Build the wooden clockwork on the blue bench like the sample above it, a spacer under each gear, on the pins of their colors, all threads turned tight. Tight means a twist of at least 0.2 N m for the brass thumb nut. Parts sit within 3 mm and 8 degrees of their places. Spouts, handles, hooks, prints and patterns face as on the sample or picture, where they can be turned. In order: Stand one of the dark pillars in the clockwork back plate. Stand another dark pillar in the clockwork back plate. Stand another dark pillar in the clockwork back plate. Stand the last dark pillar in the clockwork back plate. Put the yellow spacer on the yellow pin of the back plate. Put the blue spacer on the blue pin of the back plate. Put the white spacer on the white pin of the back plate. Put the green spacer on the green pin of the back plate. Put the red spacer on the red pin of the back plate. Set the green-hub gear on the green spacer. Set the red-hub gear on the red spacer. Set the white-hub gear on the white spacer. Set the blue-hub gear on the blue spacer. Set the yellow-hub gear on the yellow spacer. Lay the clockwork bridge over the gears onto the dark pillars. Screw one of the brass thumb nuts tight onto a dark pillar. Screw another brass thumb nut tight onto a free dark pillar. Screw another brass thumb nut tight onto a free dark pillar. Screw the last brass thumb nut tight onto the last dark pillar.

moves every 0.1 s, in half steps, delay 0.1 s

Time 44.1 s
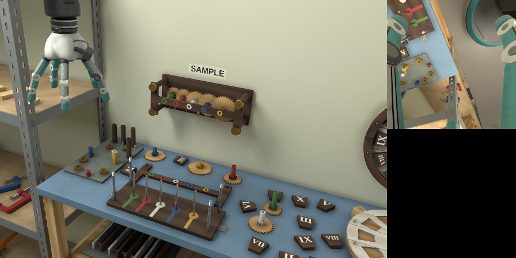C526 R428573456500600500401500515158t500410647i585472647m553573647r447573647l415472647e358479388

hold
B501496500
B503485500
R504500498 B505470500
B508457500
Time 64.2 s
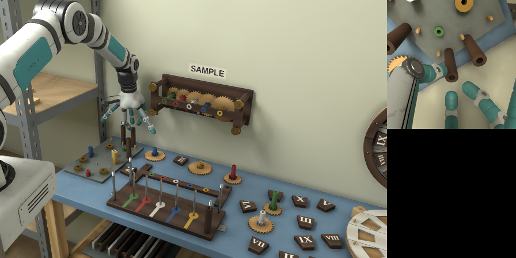C526 R450641560506599513539486591030t500477646i613463629m514519647r487518646l387463629e422531465

hold
R502498497
hold
hold
R501498498
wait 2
R501510498
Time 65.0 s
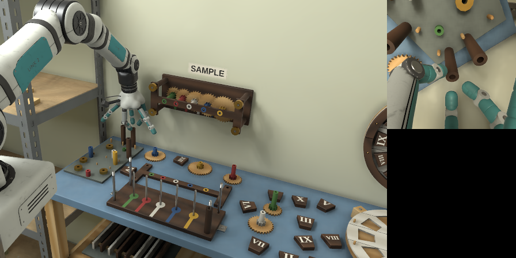C526 R451641560506599513539486591030t500477646i613463629m514519647r487518646l387463629e423532465

R500522500
R500526500
R500520500t500501500m499499500r501499500
R501510498500500500500t500505500m497496500r503496500
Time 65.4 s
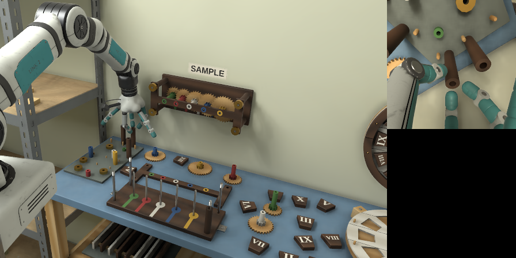C526 R451645561506599513539486591030t500477646i613463629m514519647r487518646l387463629e423534466

R500504497
Rt500505500m497496500r503496500
Rt500505500m497496500r503496500
R501498498t500505500m497496500r503496500
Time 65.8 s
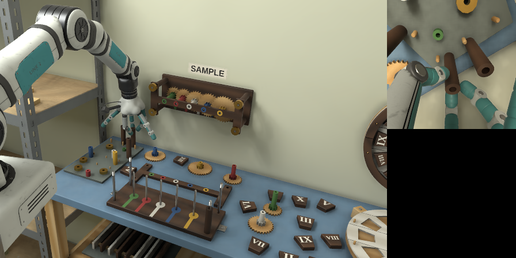C526 R451647561506599513539486591021t500482647i613463629m511515647r489515647l387463629e423536467

Rt500500499m500499500r503496500
Rt500504498m498496498r502497498
Rt500511494i497501503m494491494r505493495l503501503
R501488496t500516491i494502505m491488492r507490492l506502505
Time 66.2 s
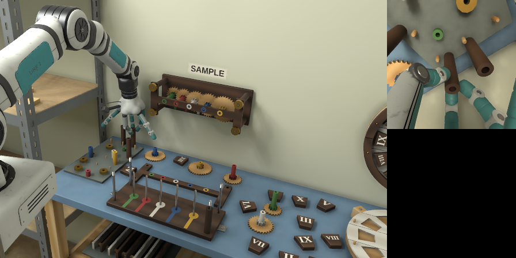C526 R451647561506599513539486591016t500484647i613463629m510513647r491512647l387463629e423536467

R499476494t500512493i494502505m493490493r506492494l506502505
R499474494i494502505m493491494l506502505
R498478496i494502505l506502505
Rt500512493i494502504l506502504
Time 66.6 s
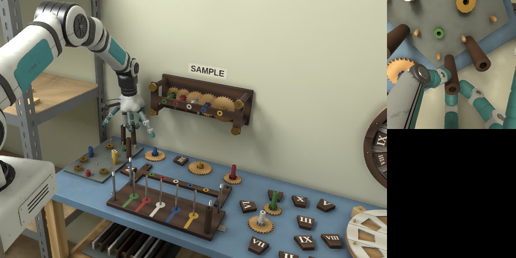C526 R451644560506599513539486591014t500485646i606465634m509513647r492511646l394465634e423533466

R500496497i494502504m494490494l506502504
Rt500513493i494502504l506502504
Ri493502504l507502504
R500496493t500514492i493502504m493489493r507492494l507502504
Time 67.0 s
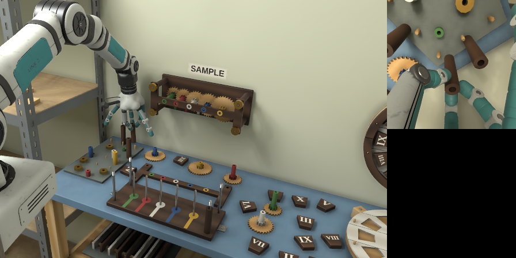C526 R450642560506599513539486591014t500485646i599468640m509513647r491511646l401468640e422532465

R493482480i493502504l507502504
R485466461499502502500i494502503r507491494l506502503
R475450441
R468442426499502502500t500515491m492488492r508490493
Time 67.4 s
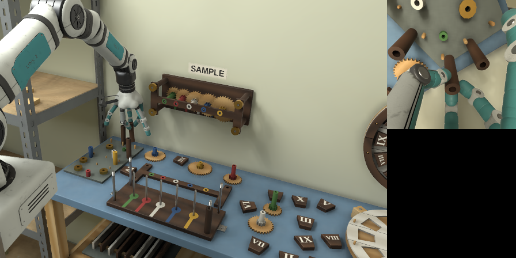C526 R449639556506599512540486591014t500485646i591470644m509513647r492511646l409470644e422526462

R466438419499504502500t500516490m492487491
R470438417499504502500t500517490
R485442414499504502500
R506450409
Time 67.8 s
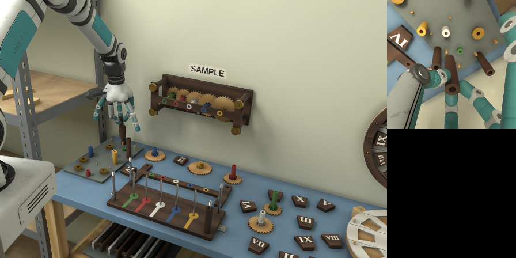C526 R442626539505599512542487590013t500486646i589471645m509513646r492511646l411471645e417507449

R536464412496502502500
R561480416496504502500
R577492425
R585498431499502502500
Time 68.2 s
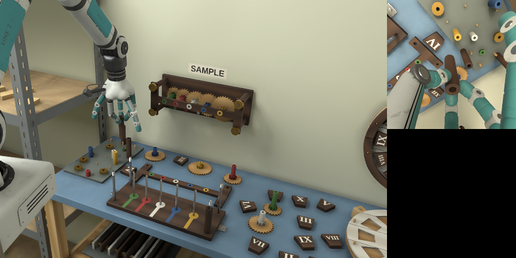C526 R448618520505599511544488589013t500486646i589471645m509513646r492511646l411471645e418495435

R587500435499504502500
R587502435
R587500435
R585498434499502502500
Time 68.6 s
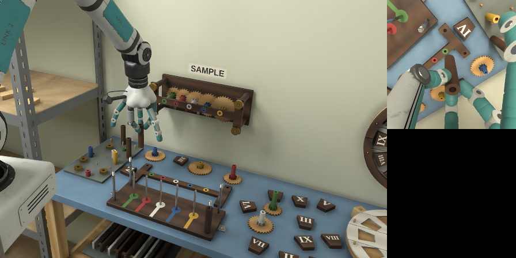C526 R467618505503599511546489588013t500486646i589471645m509513646r492511646l411471645e425493429

R585498434497504500500
R585498434498504499500
R585496434
R584494436500502500500
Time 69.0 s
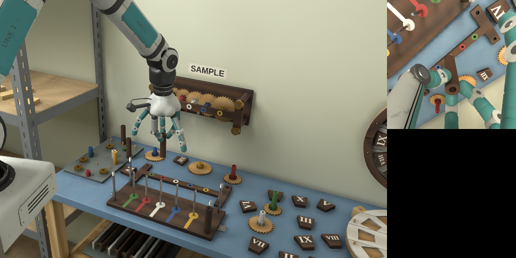C526 R487618491503599510548490587013t500486646i589471645m509513646r492511646l411471645e432493424

R584494436499504502500
R584494436
R585494434498502499500
R584492436498502499500
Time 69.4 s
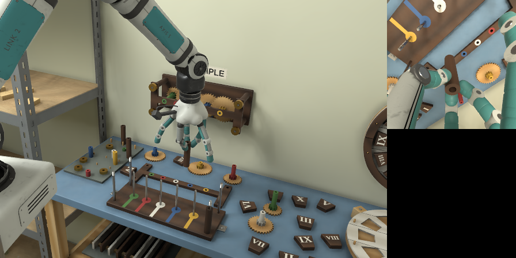C526 R506617477502600509550491586013t500486646i589471645m509513646r492511646l411471645e440495419

R580494438497504500500
R575496441
R558500453
R537504468
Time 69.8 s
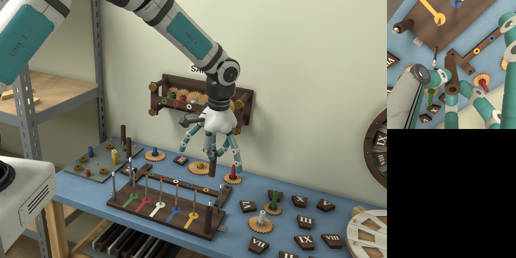C526 R524617463502600508551492585013t500486646i589471645m509513646r492511646l411471645e449499415

R516504485
hold
hold
hold
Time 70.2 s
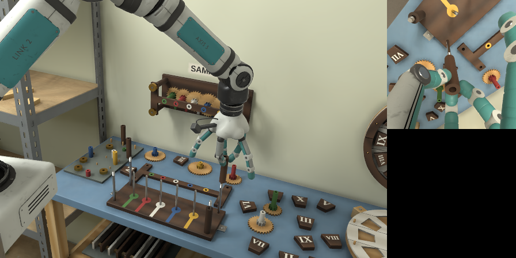C526 R530618459502600508551492585013t500486646i589471645m509513646r492511646l411471645e452501414

hold
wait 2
R496498499
hold
hold
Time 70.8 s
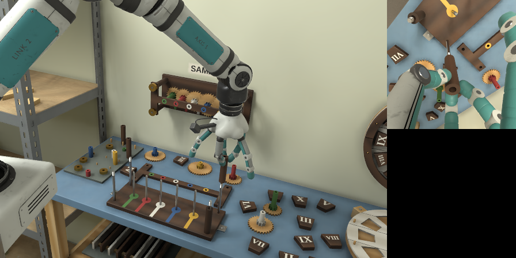C526 R529618460502600508551492585013t500486646i589471645m509513646r492511646l411471645e452501414

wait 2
R497502498
R497506498
R500508497
R500508497
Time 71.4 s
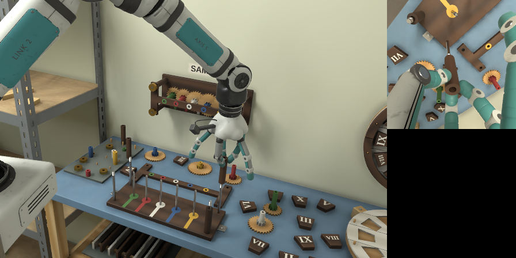C526 R529619460502600508551492585013t500486646i589471645m509513646r492511646l411471645e452501414

R497508498
R496508499
R497506498
hold
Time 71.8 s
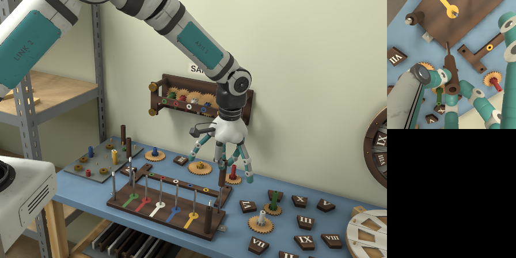C526 R529621460502600508551492585013t500486646i589471645m509513646r492511646l411471645e453502415

R498498499
hold
hold
R498512499
R498534499m492486491r509491493
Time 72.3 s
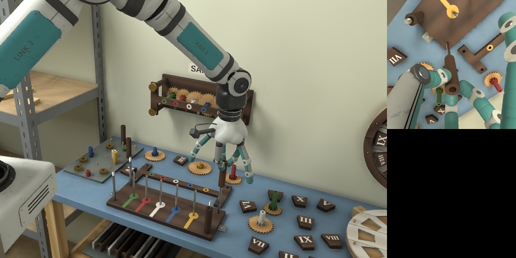C526 R529622460502600508551492585013t500486646i589471645m509513646r492511646l411471645e453502415

R498554499
R498566499
R498568499
R498566499
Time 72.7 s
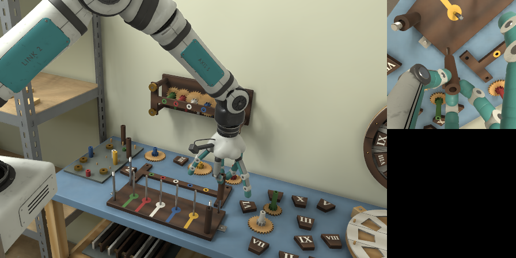C526 R529635460502600508551492586013t500486646i589471645m510512646r492512646l411471645e458507417

R498552499
R497536500t501515491m492488492r507491494
R496518499t500507496m496495497r503496498
R498506499t500500499m500501500r500501500
